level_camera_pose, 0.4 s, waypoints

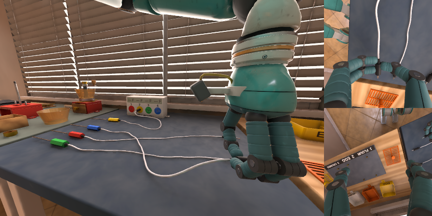R 386 -89 54, 0 100 0, -80 0 60, 126, tips 0 -75 146, 12 74 147, -12 74 147. L 123 124 148, 0 100 -1, 12 1 99, 5, tips 0 13 128, 12 -8 130, -12 -11 131. Base. Head 37 12. Camera 171, 0 21 98, 100 0 0
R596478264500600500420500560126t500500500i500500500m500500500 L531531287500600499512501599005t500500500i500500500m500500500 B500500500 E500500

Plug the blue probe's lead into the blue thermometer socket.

L512528315499600500463500593000t500490494i500509495m500510495
